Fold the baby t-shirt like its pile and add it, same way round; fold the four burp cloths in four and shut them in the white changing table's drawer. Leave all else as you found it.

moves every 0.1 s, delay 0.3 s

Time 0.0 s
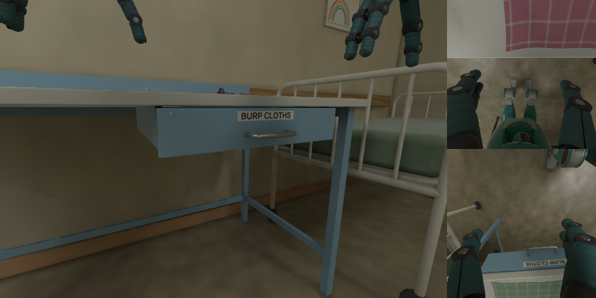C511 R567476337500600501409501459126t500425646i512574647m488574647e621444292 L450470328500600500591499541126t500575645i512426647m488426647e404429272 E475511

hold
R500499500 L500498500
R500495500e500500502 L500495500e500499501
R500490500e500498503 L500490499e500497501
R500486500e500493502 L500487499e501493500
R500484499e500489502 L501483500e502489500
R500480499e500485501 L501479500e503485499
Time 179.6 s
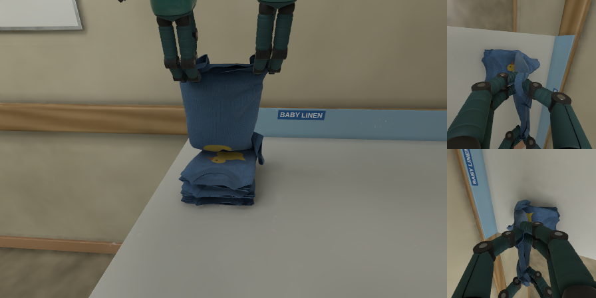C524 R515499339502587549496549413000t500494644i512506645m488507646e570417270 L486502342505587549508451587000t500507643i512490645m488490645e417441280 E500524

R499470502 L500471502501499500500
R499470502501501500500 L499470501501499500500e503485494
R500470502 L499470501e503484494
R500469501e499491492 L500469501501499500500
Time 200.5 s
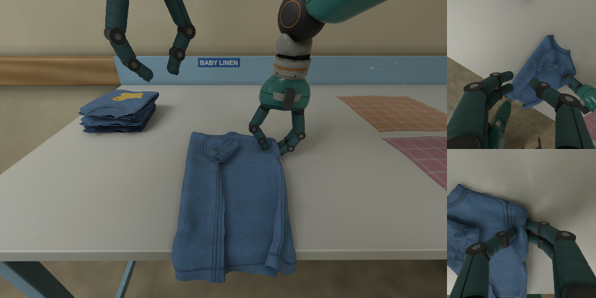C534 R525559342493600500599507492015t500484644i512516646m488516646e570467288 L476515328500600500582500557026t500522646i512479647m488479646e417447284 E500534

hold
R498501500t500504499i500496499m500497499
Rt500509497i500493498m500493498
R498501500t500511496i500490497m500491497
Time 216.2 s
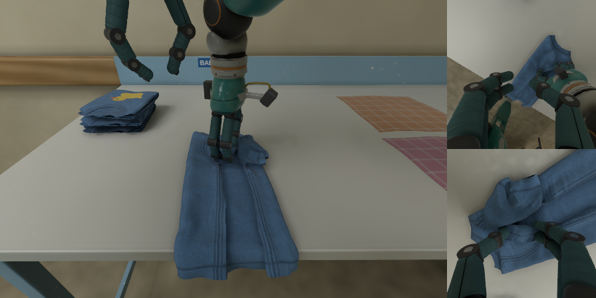C534 R501558337500600500466500406040t500471645i512528646m488528646e545464288 L476515328500600500582500557026t500522646i512479647m488479646e417447284 E500534

R501484502
R502483501
R502482501
R502482502
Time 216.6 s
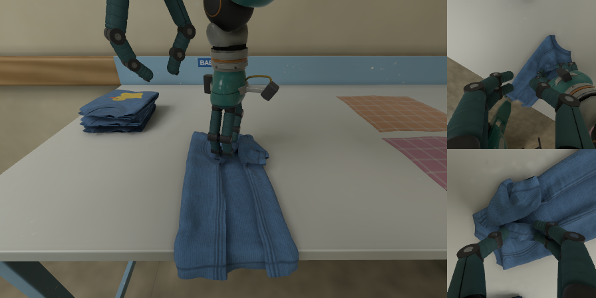C534 R501554338500600500466500406040t500471645i512528646m488528646e545462288 L476515328500600500582500557026t500522646i512479647m488479646e417447284 E500534

R502482502
R502482503500499500500t500503500i500496500m500496500
R504481504500493500500t500504500m500495500
R507481505499488500500i500496500
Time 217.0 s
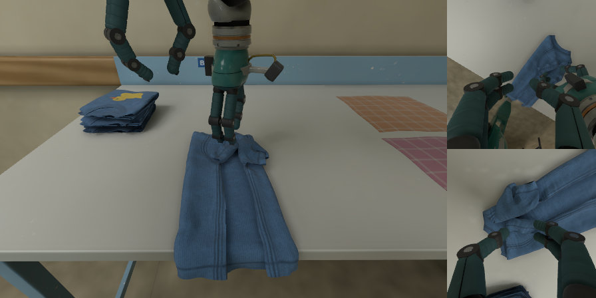C534 R502546338500600500466500406040t500471645i512528646m488528646e547456288 L476515328500600500582500557026t500522646i512479647m488479646e417447284 E500534

R510480507499485500500t500501500i500500501m500500501
R512480507500484500500t500503500i500498500m500498500
R512481507500485500500t500502501i500498500
R510484506500486500500t500503499i500496499m500496499
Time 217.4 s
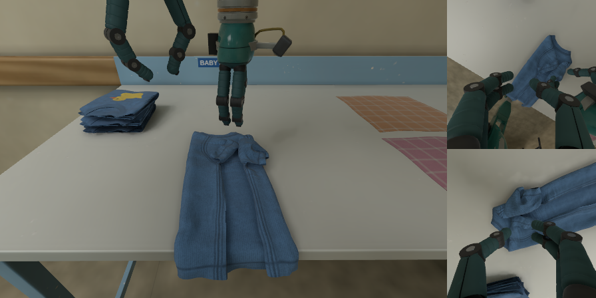C534 R505538340500600500478500403032t500475645i512524646m488524646e549452288 L476515328500600500582500557026t500522646i512479647m488479646e417447284 E500534

R506491504500491500500t500501500i500499500m500499500
hold
hold
hold
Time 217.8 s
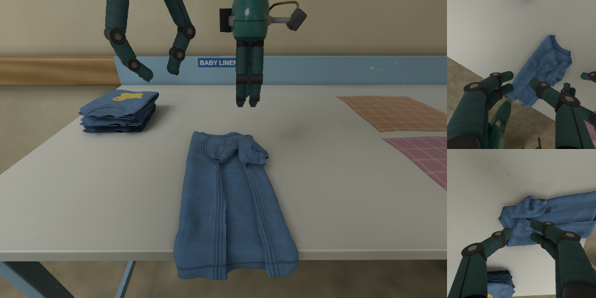C534 R509530343500600500499500400027t500477645i512522646m488522646e553449287 L476515328500600500582500557026t500522646i512479647m488479646e417447284 E500534

hold
B501500500
B510502501
B523505501
B534507502
B535507502
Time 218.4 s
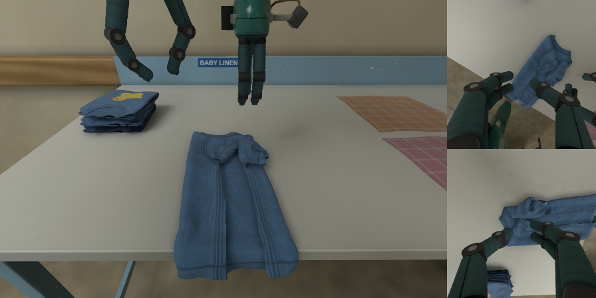C534 R510530343500600500500500400028t500477645i512522647m488522647e554448288 L476515328500600500582500557026t500522646i512479647m488479646e417447284 E500534

B526505502
hold
hold
hold
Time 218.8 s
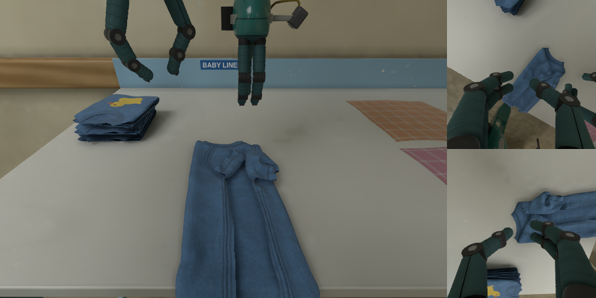C534 R510531343500600500500500400028t500477645i512522647m488522647e554448287 L476516328500600500582500557026t500522646i512479647m488479646e418447283 E500534

hold
R499503503499500500500
hold
hold
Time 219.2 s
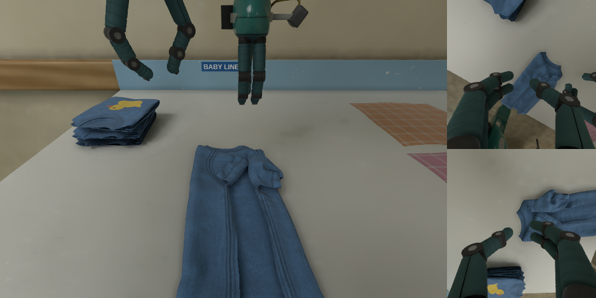C534 R510530344500600501500501400028t500477645i512522647m488522647e554448288 L476515328500600500582500557026t500522646i512479647m488479646e417447285 E500534

hold
hold
hold
R500502500 L502504502500496500500t500499500i500501500m500501500
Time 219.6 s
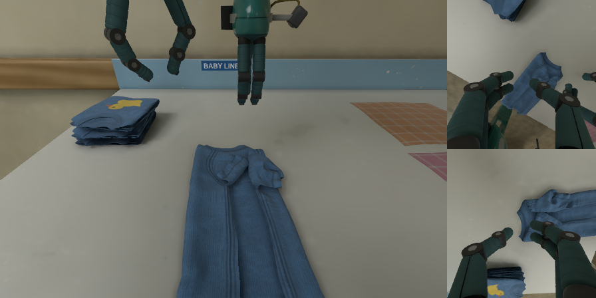C534 R509530344500600500500500400028t500477645i512522647m488522647e553449287 L476515328500600500582500557026t500522646i512479647m488479646e417447284 E500534

R501502499499500501500t500504499i500497499m500497499 L503507503499491499500
R502503499t500503500i500497500m500497500 L504509503499489499500
R502504499499500501500t500503499i500497499m500497499 L504509504499489499500
R501504498499500501500t500500501i500499501m500499501 L504510505499490500500
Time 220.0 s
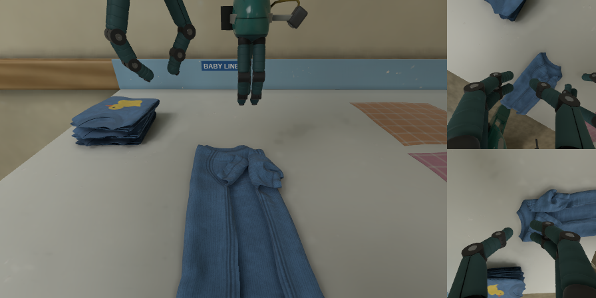C534 R509530343500600500500500400028t500477645i512522647m488522647e553449287 L476516329500600500581500559026t500522646i512479647m488479646e418447284 E500534

R501504498500500502500t500503499i500497499m500497499 L504510504499490500500
R501504499500500502500t500499500i500501500m500501500 L505510504499489499500
R502504499499500501500t500499500i500500501m500500501 L505510504499489499500
R501504499499500501500t500499501i500501501m500501501 L504511505499490499500
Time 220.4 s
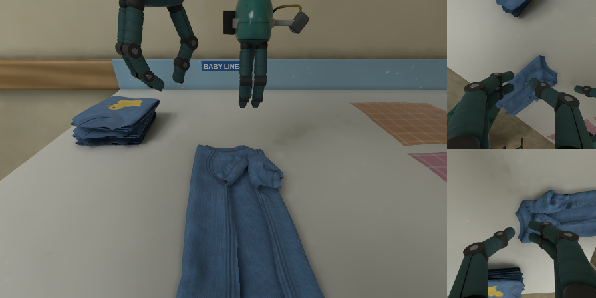C534 R510532343499600498500498400022t500480645i512519646m488519646e555450288 L478520330501600498570500571024t500521645i512480647m488480646e420450285 E500534

R501504499499500501500 L504511505499490499500
R502504498499500501500 L505511505499490499500
R502505498499500501500 L505511505499490499500
R501505499 L505510505499489500500
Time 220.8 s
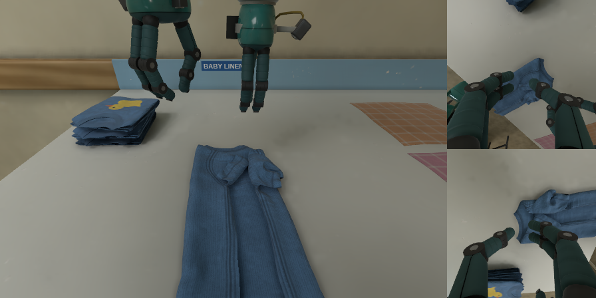C534 R511534342496600498500498400022t500480645i512519647m488519647e556451288 L480524332503600497558501581024t500521645i512480647m488480646e423453286 E500534

R501505499499500501500 L505511504499489500500
R501504499 L504511504499490499500
R502504499499500501500 L504511504499490499500
R502505498499500502500 L504511504499490499500
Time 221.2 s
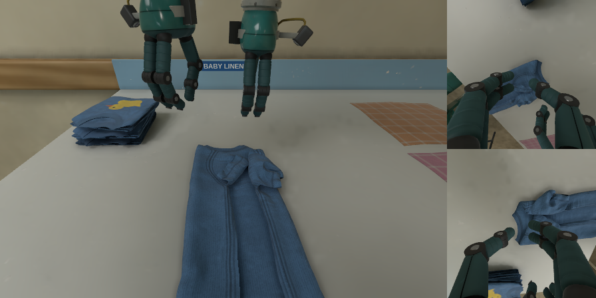C534 R511536342495600496500496400022t500480645i512519647m488519647e557452288 L482529334505600496544502590024t500521645i512480647m488480646e426456288 E500534

R501505499 L504510504499490499500
R501505499 L504510504499489499500
R501505499499500501500 L504510503499489500500
R501505499 L503510503499490500500
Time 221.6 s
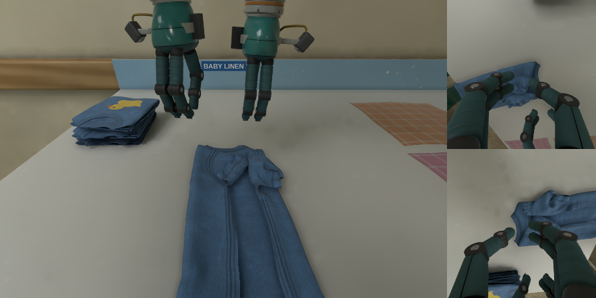C534 R512538341493600495500495400022t500480645i512519647m488519647e559453288 L484534336507600495530503595024t500521645i512480647m488480646e429459288 E500534

R501505499499500501500 L503509503499490499500
R500505499 L502509502499490499500
R500506499500500501500 L502510502499490499500
R500509499500500501500 L502512502
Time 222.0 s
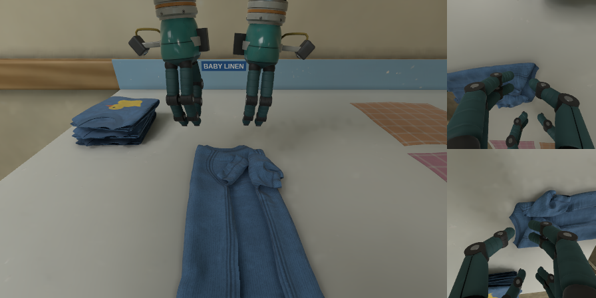C534 R512540341492599494500494400022t500480645i512519647m488519647e559455289 L486538338508599494514505599024t500521645i512480647m488480646e431462289 E500534

R501512499 L503515502500498500500
R500513499 L503516502
R499514499 L502515502
R499515499 L502514501
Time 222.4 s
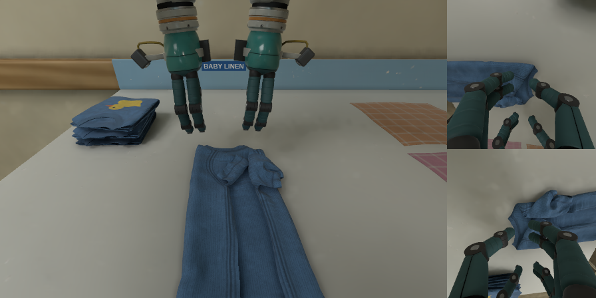C534 R512543340490599493500493400022t500480645i512519647m488519647e560457289 L487543339510599494501506600024t500521645i512480647m488480646e432466289 E500534

R499514499 L502513501
R499512500 L502512501
R500512499 L501511501
R500507499 L500507500
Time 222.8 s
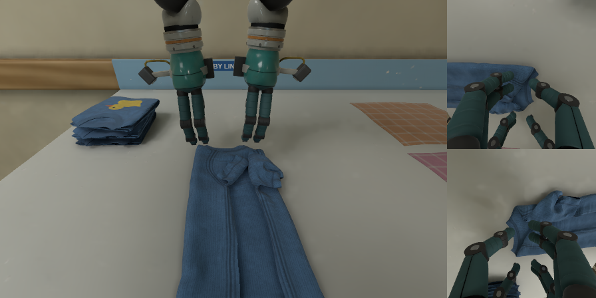C534 R512549340490599493500493400022t500480645i512519647m488519647e559461289 L488550339510599494501506600024t500521645i512480647m488480646e435470289 E500534

R500502500
hold
hold
R499503500499500500500 L501503500
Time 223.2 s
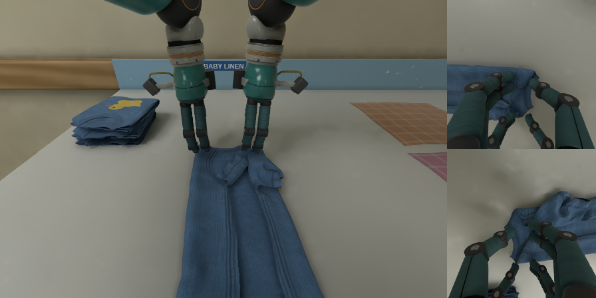C534 R512554339490599493500493400022t500480645i512519647m488519647e558464289 L488554340510599494501506600024t500521645i512480647m488480646e437473289 E500534

R499506500498500499500 L502506500
R499508499498500498500 L502508500499500501500
R499508499498500498500 L502508500
R499507499498500498500 L502507500500500501500
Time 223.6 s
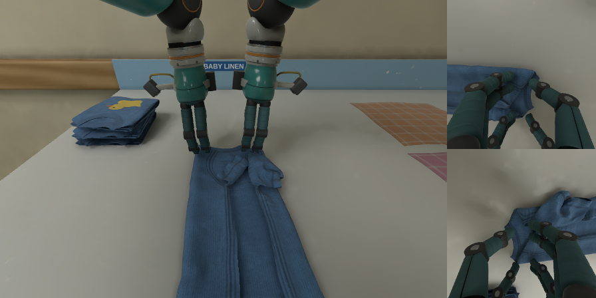C534 R512554340490599492500492400022t500480645i512519647m488519647e558464289 L488555340510599494501506600024t500521645i512480647m488480646e437473289 E500534

R499506499498500498500 L502506499500500501500
R499504499 L502504500
hold
Lt500501500
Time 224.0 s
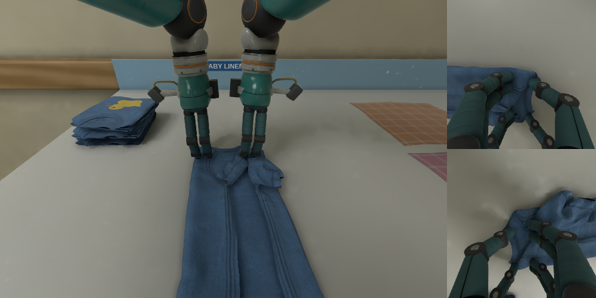C534 R511558339493599489500489401022t500480645i512519647m488519647e554468289 L489558339509599493501507600024t500521645i512480647m488480646e440475289 E500534

Rt500499500
Rt500501500i500499500m500499500
Rt500504499i500497499m500496499 L500501499t500496499i500504499m500503499
R500502499t500508498i500494498m500493498 L500502498t500491497i500508498m500507498
Rt500511496i500491497m500490497 Lt500487496i500510497m500509497
R501501499t500510496i500491497m500491497 L500501499m500508498
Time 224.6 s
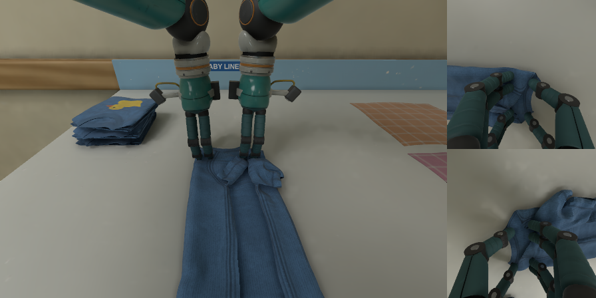C534 R511558339494599489500489401021t500481645i512518647m488519647e553470289 L490558340508599493501507600023t500521645i512480647m488480646e441476289 E500534

Rt500507497i500492498 Lt500493498i500506498m500506499
R500500500t500504499m500496499 L499500499i500505499m500505499
R500500499t500503500i500496500m500497500 Lt500496499i500505499
Rt500503500i500497500m500497500 L500501499t500496499i500505499m500504499
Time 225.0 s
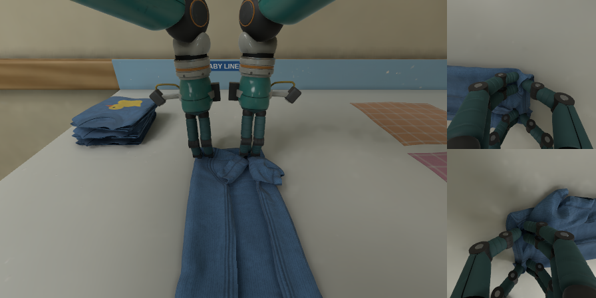C534 R511559338494599488500488401000t500492641i512510644m488509644e553469289 L490559339508599493501507600004t500509642i512488644m488488644e440476289 E500534

R500501499i500497500 Lt500495499i500505499m500504499
R500502498t500504499i500496499m500497499 L500501498m500505499
Ri500496499m500497499 Lt500494498i500505499
Rt500504499m500497499 Li500506499m500506499
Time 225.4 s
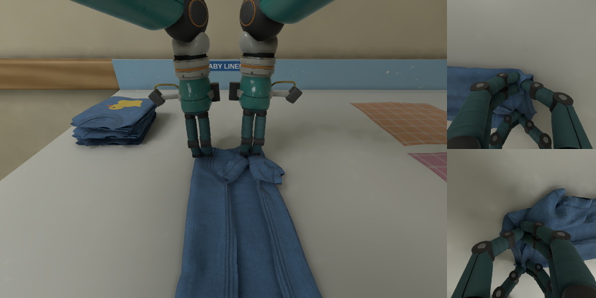C534 R511558338494599489500489401000t500495641i512507644m488506644e554469289 L490559338508599493501507600001t500508642i512490644m488490644e440476289 E500534

Ri500496499m500497499 Li500506498m500506498
Rt500504498 Lt500493497i500506498
Rt500505498m500496499 Li500506498m500506498
hold
Ri500496499
hold
R500500501
R501497503t500505498i500496499 L501498502
R501493505m500496498 L502494505
R501490506m500495498 L502490507
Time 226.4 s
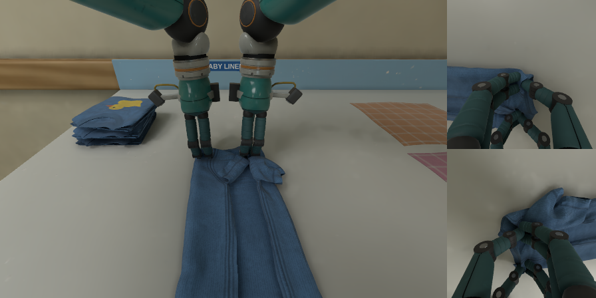C534 R511559337494599488500488401000t500496642i512504644m488504644e554469289 L490559338508599493501507600000t500508643i512491645m488491645e439476289 E500534

R502489506i500496499 L502488506i500507497
R502490506t500505498 L502489506
R502490506 L502490506
R501491506 L502491506
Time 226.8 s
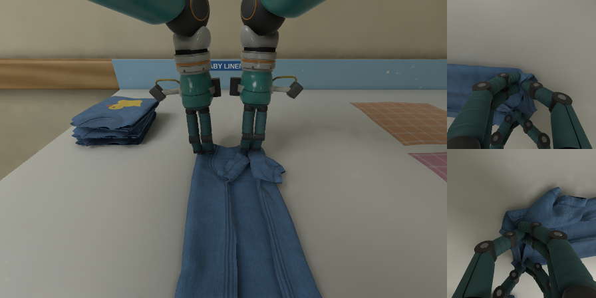C534 R512556339494599488500488401000t500497642i512503644m488505644e554468289 L490556339508599493501507600000t500508643i512491645m488491645e441475289 E500534

R501492505m500494498 L502492505
R500496502 L501495503
R500498501
R500500500t500506497i500495498
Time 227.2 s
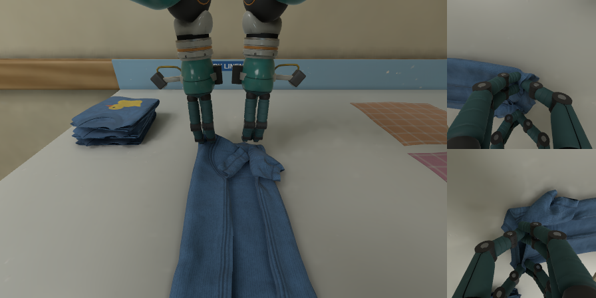C534 R513552342494599489500489401000t500497642i512503644m488504644e553467289 L491552342508599493501507600000t500508643i512491645m488491645e443473289 E500534

Rt500504499i500497499m500496499
Rt500497502i500502501m500501501
Ri500503502m500501501
R500501500i500502501
Rm500499500
Ri500499500
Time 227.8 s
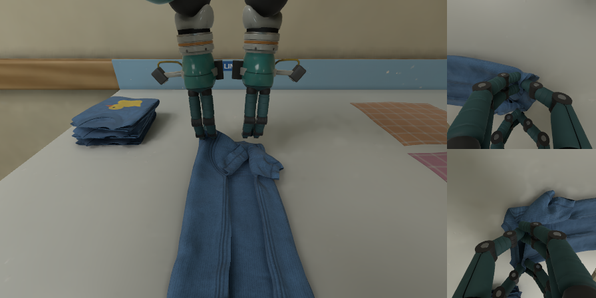C534 R513550342494599489500489401000t500495644i512504645m488505646e553466289 L491550343508599493501507600000t500508643i512491645m488491645e444473289 E500534

Rt500501500
Rt500504499i500497499m500497499
R501500498t500501499i500499499m500499499 L500500500
R504501491502500499500t500494500i500506500m500505500
R507502485504500498500t500485502i500514501m500514501
R509503481504500498500t500482502i500517501m500517501
R509503480503500498500
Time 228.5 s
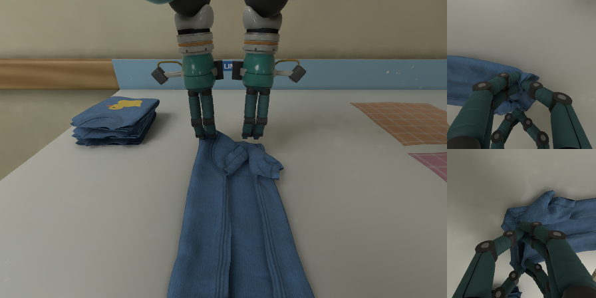C534 R513550342494599488500488401000t500495644i512504646m488505646e553466289 L491550343508599493501507600000t500508643i512491645m488491645e444472289 E500534

R508503481503500498500
R506503484504500498500
R505503488504500498500
R504504492503500498500
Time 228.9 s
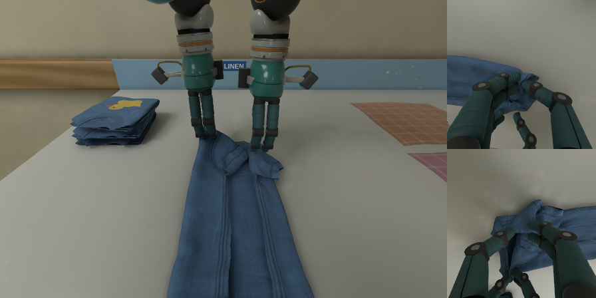C534 R516551335497600494500494400024t500478646i512520646m488520646e562457289 L491550343508599493501507600000t500508643i512491645m488491645e444473289 E500534

R502506496
R501507498
R500509499
R500509499
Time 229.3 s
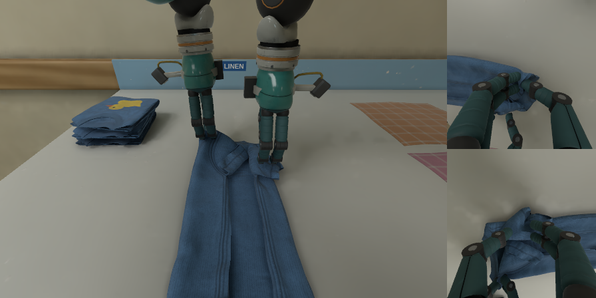C534 R518553329500600500500500400029t500476646i512522646m488522647e565452288 L491550343508599493501507600000t500508643i512491645m488491645e444473289 E500534

R501507499
R501504500
hold
hold
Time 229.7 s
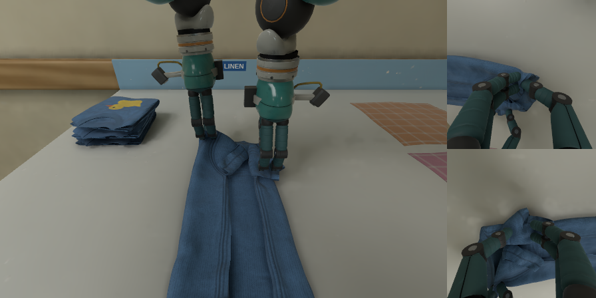C534 R518556328500600500500500400029t500476646i512522646m488522646e564454288 L491550343508599493501507600000t500508643i512491645m488491645e444473289 E500534

R500501500
hold
Rm500501501
hold
Rt500502499i500499500m500499500
R500501500t500506498i500496499m500496499
Rt500510497i500493498m500493498
Ri500493498
Rt500509497i500493498m500493498
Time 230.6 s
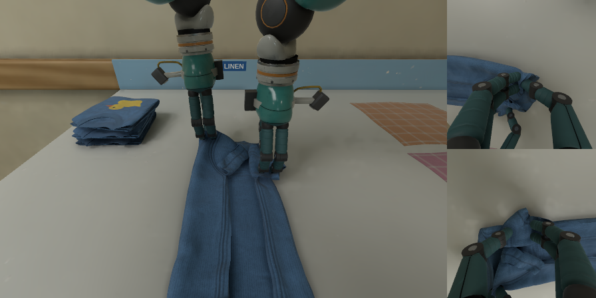C534 R519557328500600500500500400028t500477645i512522646m488522647e564455288 L491550343508599493501507600000t500508643i512491645m488491645e444473289 E500534

Rt500504499i500496499
Rt500504500i500496500
Rt500500501i500499501m500498501
Rt500503500i500497500m500497500
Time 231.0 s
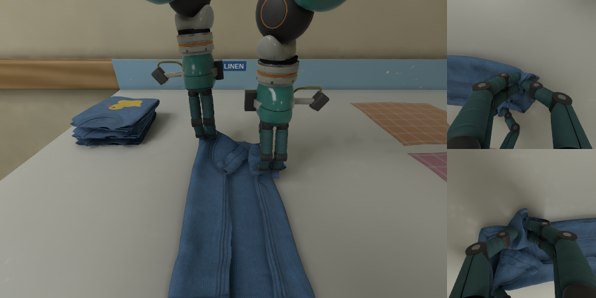C534 R519558328500600500500500400011t500487642i512515644m488515645e564455288 L491550343508599493501507600000t500508643i512491645m488491645e444473289 E500534

Rt500501500i500498500
Rt500502500
Rt500500501
Rt500503500i500498500m500497500
Rt500507498i500495499m500494499
Rt500507497i500494498m500494498
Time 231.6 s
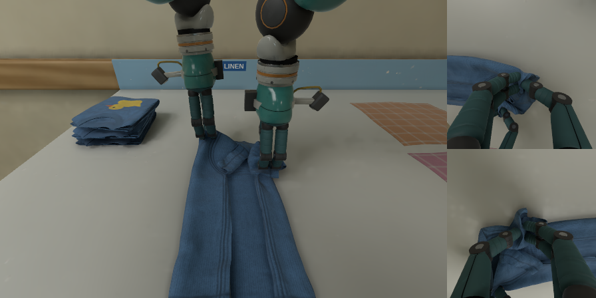C534 R519558328500600500500500400004t500490643i512511645m488511645e564455288 L491550343508599493501507600000t500508643i512491645m488491645e444473289 E500534

Rt500507497i500494498m500493498
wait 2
Ri500494498
hold
R499500500
R498498500
R497496500
R497495500
R497495500
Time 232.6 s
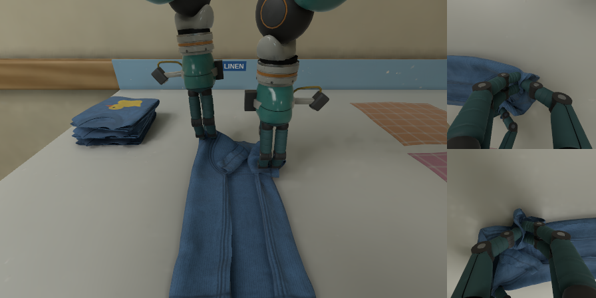C534 R519558328500600500500500400000t500492643i512508645m488509645e564455288 L491550343508599493501507600000t500508643i512491645m488491645e444473289 E500534

R497495500
R497496500m500494498
Rt500508497
hold
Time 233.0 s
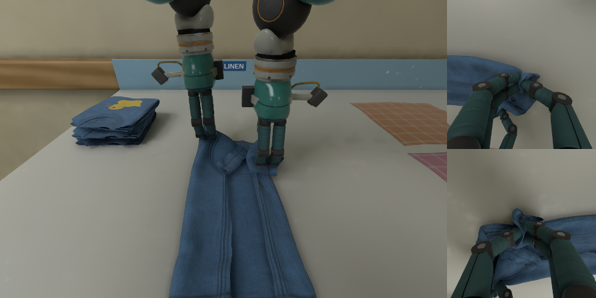C534 R517556328500600500500500400000t500492643i512508645m488509645e564454288 L491550343508599493501507600000t500508643i512491645m488491645e444472289 E500534

hold
Ri500494498m500493498
hold
R498501500500500501500
R495501500500500502500t500508496i500493498m500493497
R493501500500500502500
